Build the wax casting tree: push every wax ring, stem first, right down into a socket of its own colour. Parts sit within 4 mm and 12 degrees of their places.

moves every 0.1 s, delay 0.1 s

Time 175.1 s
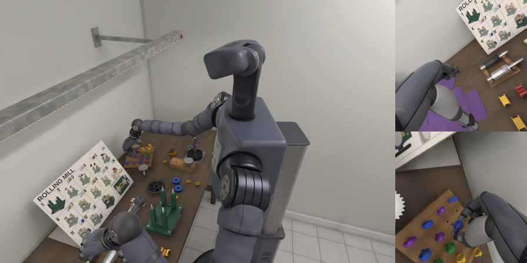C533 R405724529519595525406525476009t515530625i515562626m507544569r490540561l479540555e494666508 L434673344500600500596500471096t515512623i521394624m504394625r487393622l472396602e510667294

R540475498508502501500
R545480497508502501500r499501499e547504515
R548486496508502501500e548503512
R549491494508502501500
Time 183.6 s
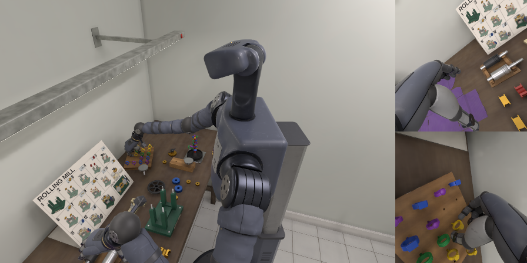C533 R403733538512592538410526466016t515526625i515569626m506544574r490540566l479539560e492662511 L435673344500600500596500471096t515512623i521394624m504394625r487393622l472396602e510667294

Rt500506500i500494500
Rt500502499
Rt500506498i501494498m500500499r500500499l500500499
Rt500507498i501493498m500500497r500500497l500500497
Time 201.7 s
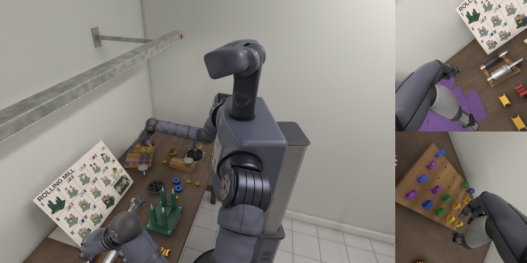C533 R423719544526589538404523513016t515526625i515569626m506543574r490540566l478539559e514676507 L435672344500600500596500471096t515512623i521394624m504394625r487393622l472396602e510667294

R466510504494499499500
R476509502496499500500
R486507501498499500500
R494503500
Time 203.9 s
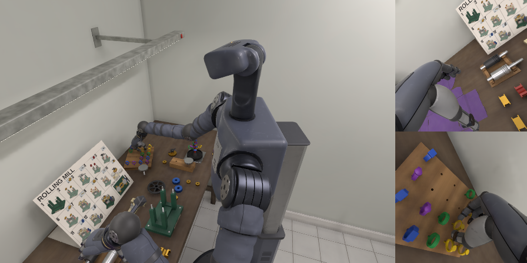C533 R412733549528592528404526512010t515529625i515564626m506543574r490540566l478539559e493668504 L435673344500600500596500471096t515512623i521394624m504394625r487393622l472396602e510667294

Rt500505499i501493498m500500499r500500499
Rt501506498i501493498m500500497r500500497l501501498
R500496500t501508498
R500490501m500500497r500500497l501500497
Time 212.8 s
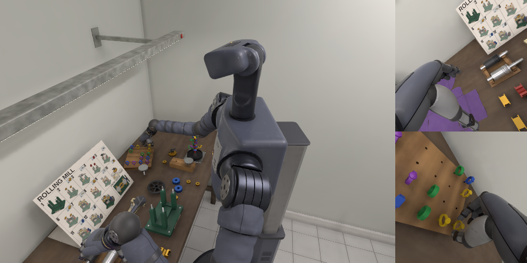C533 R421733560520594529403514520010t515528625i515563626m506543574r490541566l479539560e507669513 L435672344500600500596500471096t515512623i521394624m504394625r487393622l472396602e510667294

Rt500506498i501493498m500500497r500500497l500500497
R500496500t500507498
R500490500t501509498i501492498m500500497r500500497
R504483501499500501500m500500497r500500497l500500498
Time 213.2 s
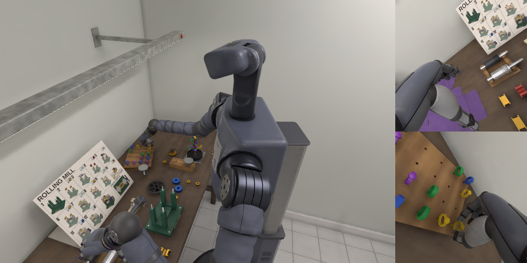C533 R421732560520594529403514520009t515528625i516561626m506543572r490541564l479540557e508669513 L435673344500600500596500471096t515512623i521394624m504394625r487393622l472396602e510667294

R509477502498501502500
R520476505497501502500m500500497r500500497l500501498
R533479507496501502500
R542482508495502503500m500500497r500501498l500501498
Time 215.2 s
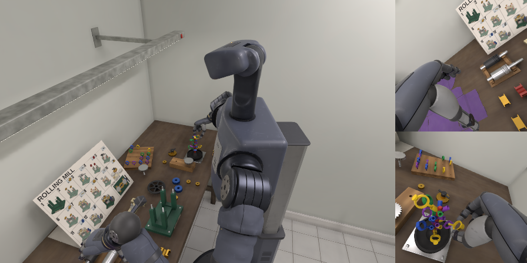C533 R503712558481594472408492538009t515529625i516561626m506544566r490541559l478541553e577666499 L435672344500600500596500471096t515512623i521394624m504394625r487393622l472396602e510667294

R504504497
hold
R500500500500500500500
hold
R499501499
R497502498
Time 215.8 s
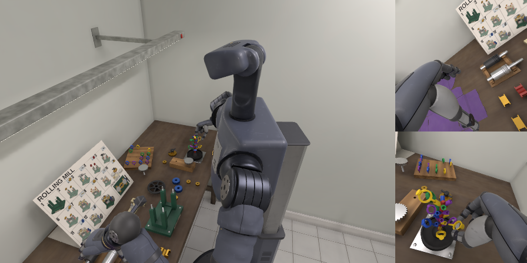C533 R505713556477592467409492540009t515529625i516561626m506544566r490541559l478541553e577667497 L435672344500600500596500471096t515512623i521394624m504394625r487393622l472396602e510667294

R496504497
R496505497499499500500
R497505496
R497504496500500500500
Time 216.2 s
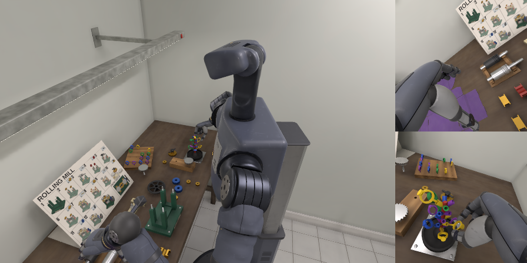C533 R504715555477591466408492539009t515529625i516561626m506544566r490541559l478541553e576668496 L435673344500600500596500471096t515512623i521394624m504394625r487393622l472396602e510667294

R497504496
R497505496
R498504497
hold
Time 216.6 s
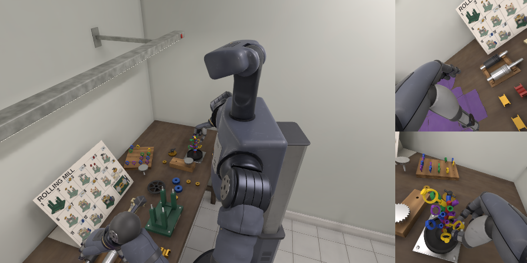C533 R502717554477591466408492539009t515529625i516561626m506544566r490541559l478541553e576669495 L435672344500600500596500471096t515512623i521394624m504394625r487393622l472396602e510667294

hold
Rt501506499i500494499
Rt500502500i500498500
Rt500499500i500501500
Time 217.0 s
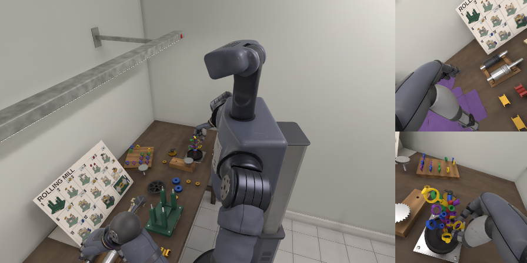C533 R502717553477591466408492539009t515529625i515562626m506544566r490541559l478541553e576669495 L435672344500600500596500471096t515512623i521394624m504394625r487393622l472396602e510667294

Rt500498500i500502500
Rt500497499i500503499
Rt500496500i500504500
Rt500496500i500506500m500500502r500500502l500500502
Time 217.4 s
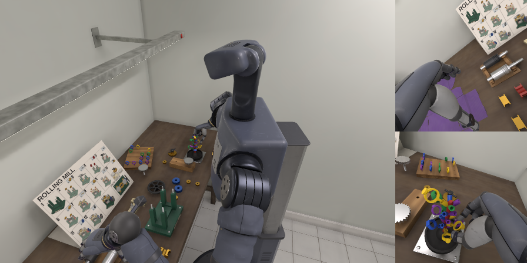C533 R502717553477591466408492539013t515526624i516564626m506544566r490541559l478541553e576669495 L435672344500600500596500471096t515512623i521394624m504394625r487393622l472396602e510667294

Rt500499500i499504500m500501504r500498503l500500503
Rt500501500m500500504r500498504l501498505
Ri500500499m500501504l501498503
R500499501m500500502r500500502l501499503
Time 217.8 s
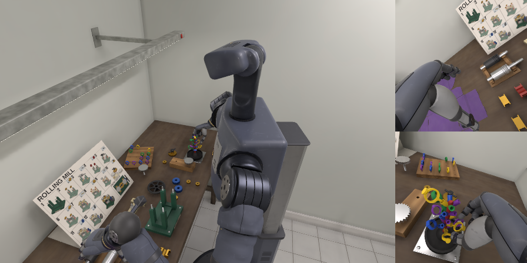C533 R502717553477591466408492539017t515525625i515569626m506544570r490539563l479540557e576669495 L435672344500600500596500471096t515512623i521394624m504394625r487393622l472396602e510667294

R502494502m500500502r500500502
R502487505m500500502
R499480507504497497500m500500502r500501501l500500501
R493475510508494493500m500500502r500501501
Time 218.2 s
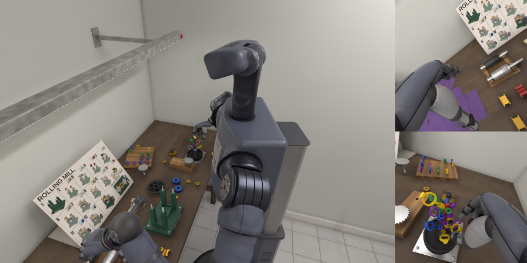C533 R502713555478592467408492539016t515525625i515569625m506544572r490539565l479539559e576668496 L435672344500600500596500471096t515512623i521394624m504394625r487393622l472396602e510667294

R479476511509493492500
R463482509509492492500m500500501
R452489504509492492500
R447495497509493492500
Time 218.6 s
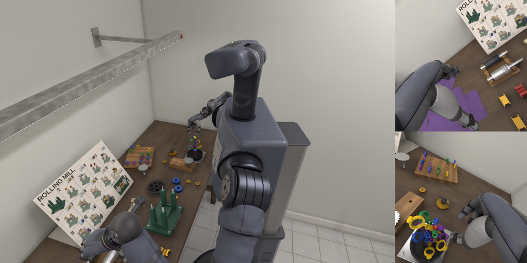C533 R492705559492597478404499528016t515525625i515569625m506543574r490540566l479539560e574663506 L435672344500600500596500471096t515512623i521394624m504394625r487393622l472396602e510667294

R447501488509493493500
R450506481509493493500
R452509475509494494500
R453510472509494494500
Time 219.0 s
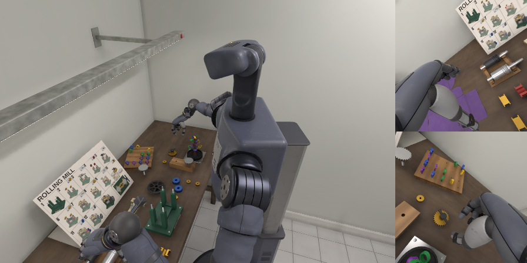C533 R470706554506599491402507518016t515525625i515569625m506544574r490540566l479539560e562660518 L435672344500600500596500471096t515512623i521394624m504394625r487393622l472396602e510667294

R453510471509493493500
R453510472508493493500
R453511472508494494500
R454511473508494494500e451506501
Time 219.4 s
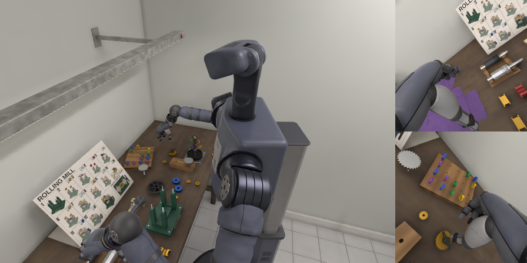C533 R449710542517598505402516509016t515525625i515569625m506544574r490540566l479539560e546660524 L435672344500600500596500471096t515512623i521394624m504394625r487393622l472396602e510667294

R454511474508493494500e447509494
R452511474508493494500
R452512476508494494500
R452513478507494494500
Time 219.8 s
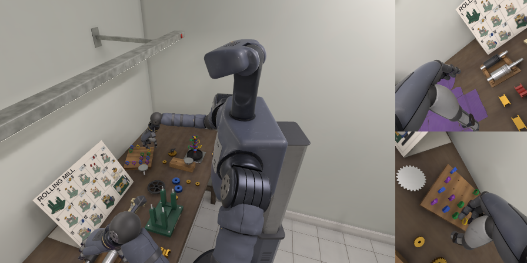C533 R429715532526595519403526503016t515525625i515569625m506544574r490540566l479539560e523663523 L435672344500600500596500471096t515512623i521394624m504394625r487393622l472396602e510667294

R456513482507493494500
R463513486507494495500
R476514491507495496500
R487514496505496497500
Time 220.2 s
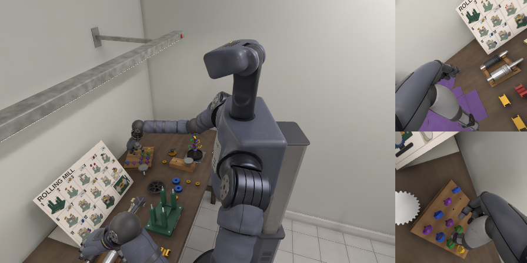C533 R412721526532589531406535497016t515525625i515569625m506544574r490540566l479539560e500665513 L434673344500600500596500471096t515512623i521394624m504394625r487393622l472396602e510667294

R495508500503497498500
hold
R500500500
hold
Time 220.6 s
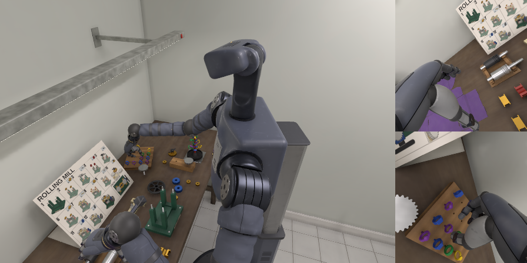C533 R410724526534587536407538496016t515525625i515569625m506544574r490540566l479539560e494665509 L435672344500600500596500471096t515512623i521394624m504394625r487393622l472396602e510667294

R501501500
R504508503
R506515506
R507517507
R506515506
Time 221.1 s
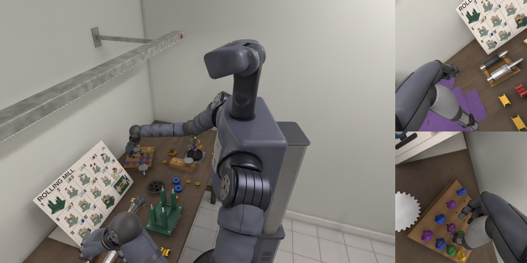C533 R411728527534587536407537496016t515525625i515569625m506544574r490540566l479539560e495666509 L435673344500600500596500471096t515512623i521394624m504394625r487393622l472396602e510667294

R505511505
R503507503
hold
hold
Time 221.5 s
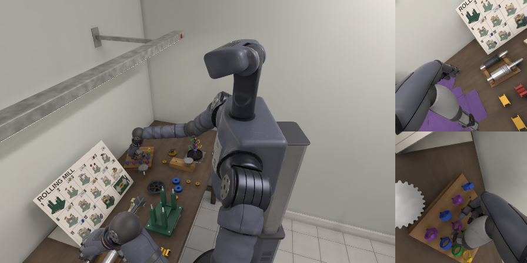C533 R413733529533587536407537496016t515525625i515569625m506544574r490540566l479539560e497667509 L435673344500600500596500471096t515512623i521394624m504394625r487393622l472396602e510667294

hold
Rt500506500i500496500
hold
Rt500506500i500496500
Rt500505500i500496500
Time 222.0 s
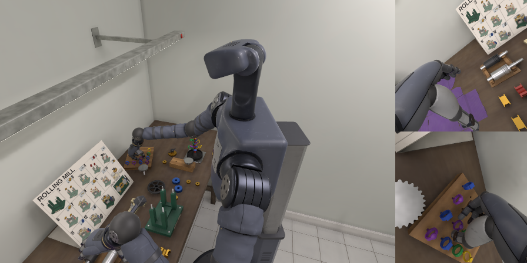C533 R413733529533587536407537496011t515529625i516566625m506544574r490540566l479539560e497667509 L435672344500600500596500471096t515512623i521394624m504394625r487393622l472396602e510667294

Rt500502499i500498499
Rt500506498i500494498m500500498r500500498l500500498
R500497500m500500497r500500497
R500490500t501506498m500500497l501500497
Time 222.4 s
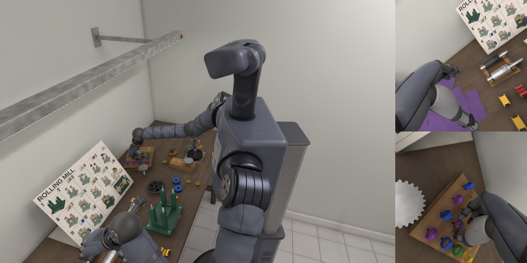C533 R413733529533587536407537496009t515531625i515565625m506544574r490540566l479539559e497667509 L435672344500600500596500471096t515512623i521394624m504394625r487393622l472396602e510667294

R502482502499502501500m500500497r500500497
R506475505497505503500m500500497r500500497l501500498
R514474511496509505500m500500497l500500498
R525475520494513507500
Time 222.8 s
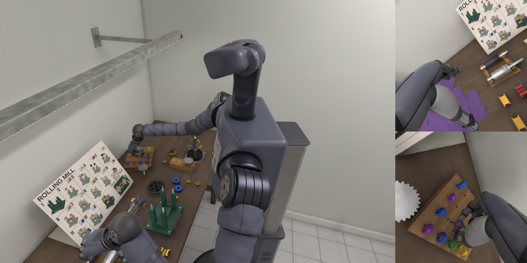C533 R414726530533588533406535498008t515532624i515565625m506544570r490540562l479539556e499665512 L434673344500600500596500471096t515512623i521394624m504394625r487393622l472396602e510667294

R535479526493515508500t500505499m500500498r499501498l500501498
R541482529492516508500
R544485530492516507500
R545486529492516507500
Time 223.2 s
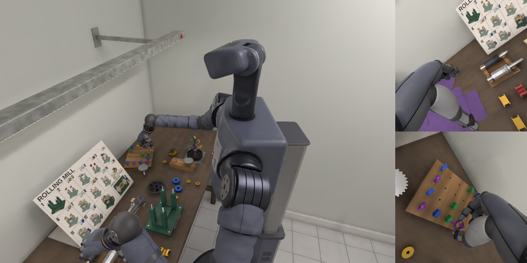C533 R428717539527595517404525516008t515531624i515565625m506544567r490541559l479540554e517663522 L435672345500600500596500471096t515512623i521394624m504394625r487393622l472396602e510667294

R546488527493516508500e551496506
R548490526493516508500e551500498
R550491524493516507500e549502491
R550491523493515507500
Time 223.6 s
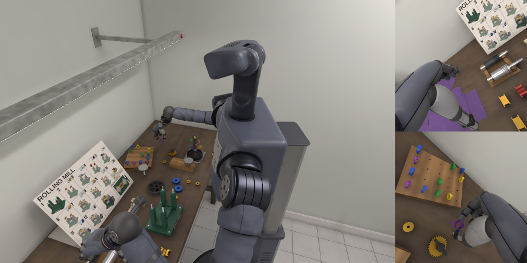C533 R448711550517598501408516536008t515531624i515565625m506544567r490541559l479540554e540661525 L435673344500600500596500471096t515512623i521394624m504394625r487393622l472396602e510667294

R551492521493516508500
R553492519493516508500
R554492515493516507500
R554493510493515507500
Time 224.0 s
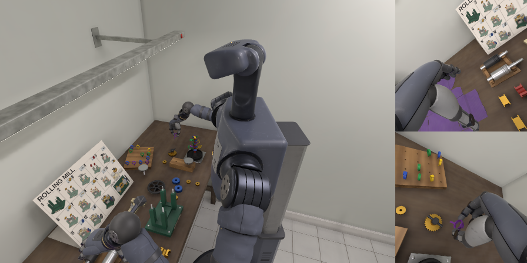C533 R469708559503599487417510555008t515531624i515565625m506544567r490541559l479540554e560663516 L435672344500600500596500471096t515512623i521394624m504394625r487393622l472396602e510667294

R554494505493514507500
R554494499493514507500
R553494492494513506500
R551494484494512506500
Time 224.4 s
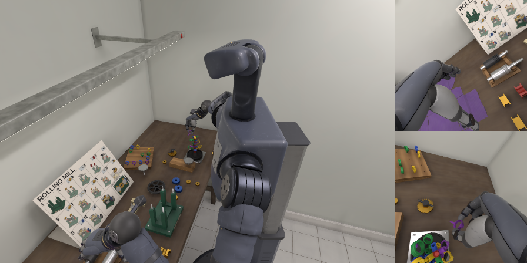C533 R493704561488597478431508572008t515531624i515565625m506544567r490541559l479540554e576664503 L435672345500600500596500471096t515512623i521394624m504394625r487393622l472396602e510667294

R543497478494511506500
R530502474495510505500
R514508478496509504500
R499512488496507503500
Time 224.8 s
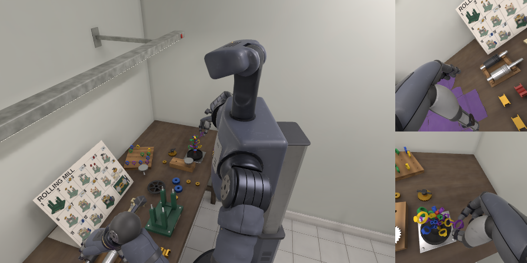C533 R511703552475593473443508582008t515531624i515565625m506544567r490541559l479540554e587665484 L435672344500600500596500471096t515512623i521394624m504394625r487393622l472396602e510667294

R492512496497504502500
R494506500
hold
hold
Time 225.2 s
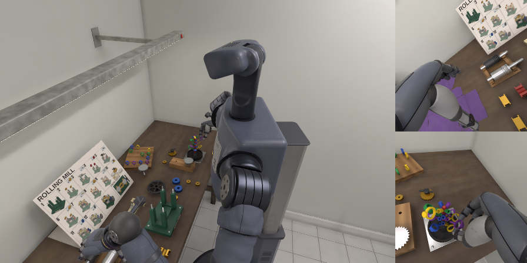C533 R509707549470591472449510585008t515531624i515565625m506544567r490541559l479540554e586667479 L434673345500600500596500471096t515512623i521394624m504394625r487393622l472396602e510667294

hold
hold
R498503498503504502500
R496506497506506504500
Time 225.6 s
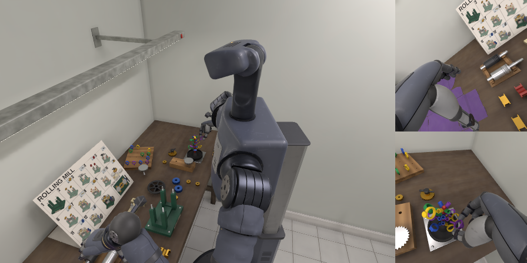C533 R509707548470591472449510585008t515531624i515565625m506544567r490541559l479540554e586667479 L435672344500600500596500471096t515512623i521394624m504394625r487393622l472396602e510667294

R495506496505504504500
R496504498502502502500t499505499i501494499r500501500
R496505500
R495506500
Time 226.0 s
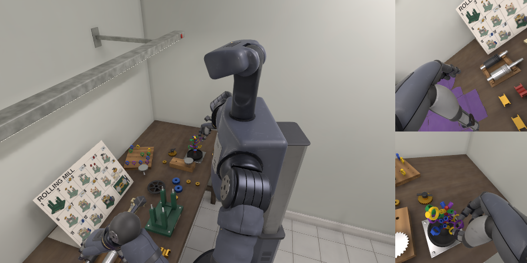C533 R507709548465591479454502589008t515531624i515565625m506544567r490541559l479540554e584671472 L435673344500600500596500471096t515512623i521394624m504394625r487393622l472396602e510667294

R495505500
R495504499
R497502499
hold
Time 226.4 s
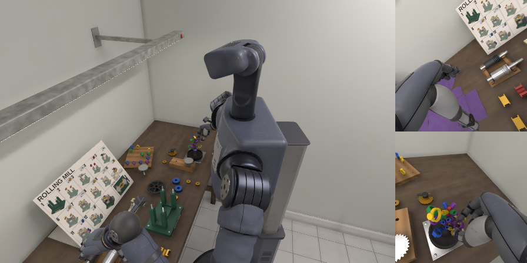C533 R505711548465591479454503589008t514531624i515564625m506544567r490542559l479540554e582672473 L435672345500600500596500471096t515512623i521394624m504394625r487393622l472396602e510667294

hold
hold
Rt501503499i501497499
Rt500501500i500501500
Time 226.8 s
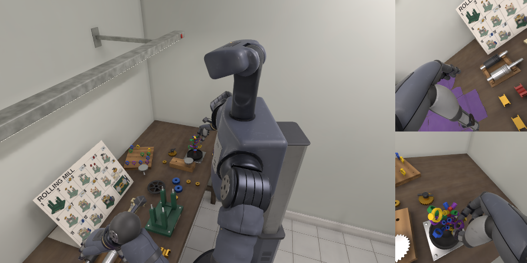C533 R505711548465591479454503589008t514531624i515564625m506544567r490542559l479540554e582672473 L435672344500600500596500471096t515512623i521394624m504394625r487393622l472396602e510667294

Rt500498500i500502500
Rt500497500i500503500
Rt500496500i500503500
Rt500496500i500502500m500500501r500500501l500500501
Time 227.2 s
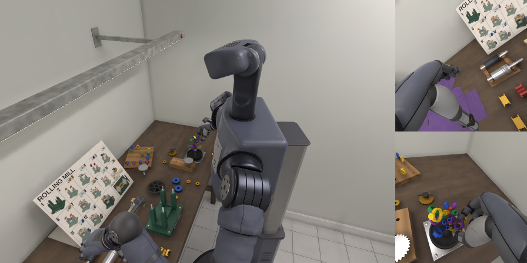C533 R505711547465591479454503589011t514529624i516566625m506544567r490542559l479540554e582672473 L435673344500600500596500471096t515512623i521394624m504394625r487393622l472396602e510667294

Rt501497500m500500504r500500502l500499502
Rm500500505l500499504
R501497501m500500505r500500502l500499504
R504491502m500499503r500500502
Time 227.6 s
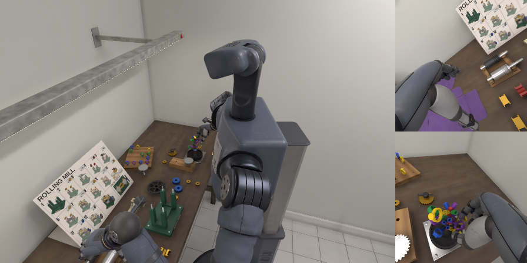C533 R505711547465591479454503589016t514525624i516569625m506544570r490541561l478539556e582672473 L435672344500600500596500471096t515512623i521394624m504394625r487393622l472396602e510667294

R505483503502498499500m500500502r500500502
R505476505506494498500m500500502r500500502l501500501
R498473505509489496500r500500502
R486475504510487495500
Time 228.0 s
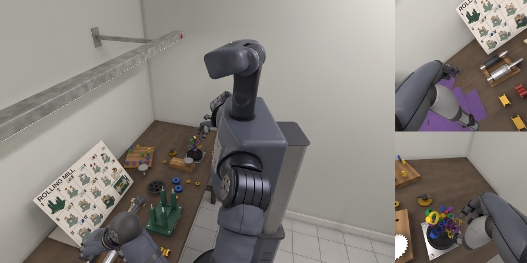C533 R507705549467593482451500587016t514525624i516569625m507543573r490541563l478539559e585669475 L435672344500600500596500471096t515512623i521394624m504394625r487393622l472396602e510667294

R474481502511486495500
R466488500512486494500r500499501
R461494498512486494500
R458499496512486495500r500499501
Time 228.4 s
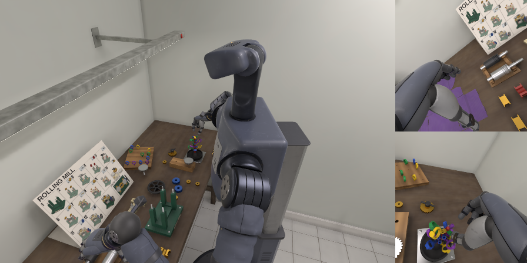C533 R498696550478597492433491574016t514525624i516569625m507543574r490541565l479539559e584667485 L435672344500600500596500471096t515512623i521394624m504394625r487393622l472396602e510667294

R456504494511486495500
R455509491511487495500
R454514489511488496500
R453518486510488496500
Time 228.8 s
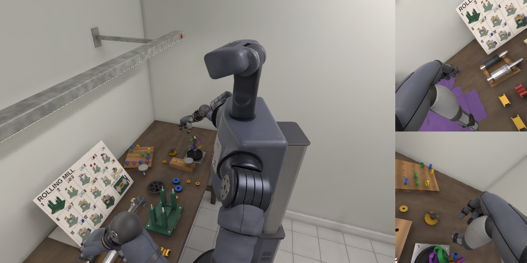C533 R479698548486599505419486557016t514525624i516569625m507543574r490540566l479539559e575669496 L435672344500600500596500471096t515512623i521394624m504394625r487393622l472396602e510667294

R453521484509489496500
R454523482509489496500
R455524481508490497500
R456523479508491497500
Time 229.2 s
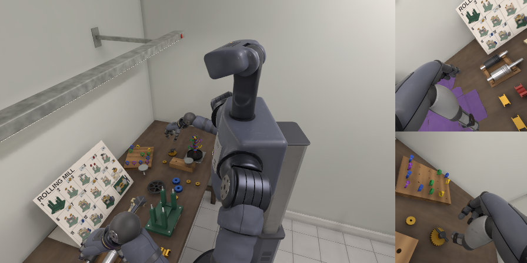C533 R459707542491598517409485539016t514525624i516569625m507543574r490540566l479539559e561674501 L435672344500600500596500471096t515512623i521394624m504394625r487393622l472396602e510667294

R457523478507491497500
R457522477507491497500
R459520478507492498500
R463516480506493498500
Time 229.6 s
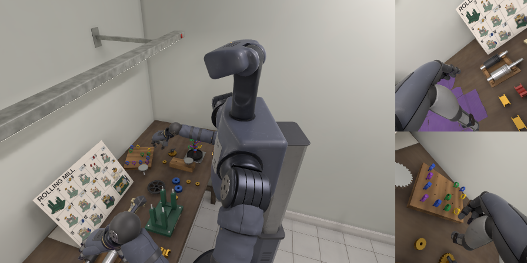C533 R439717533493596527404486525016t514525624i516569625m507543574r490540566l479539559e545680500 L435672344500600500596500471096t515512623i521394624m504394625r487393622l472396602e510667294

R470512484505494498500
R478509489504495498500
R487506494502496499500
R495502498
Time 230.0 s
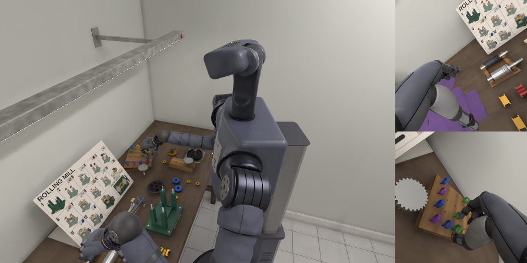C533 R426723527494594535402488515016t514525624i516569625m507543574r490540566l479539559e532683498 L434673344500600500596500471096t515512623i521394624m504394625r487393622l472396602e510667294

hold
R500500500
hold
R500504501
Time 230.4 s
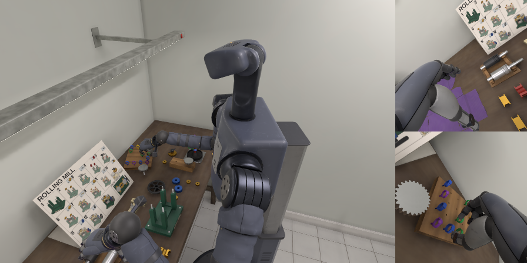C533 R424724526493593535402488513016t514525624i516569625m507543574r490540566l479539559e531682498 L435672344500600500596500471096t515512623i521394624m504394625r487393622l472396602e510667294

R499512505
R499517507
R499517506
R499514505501499501500
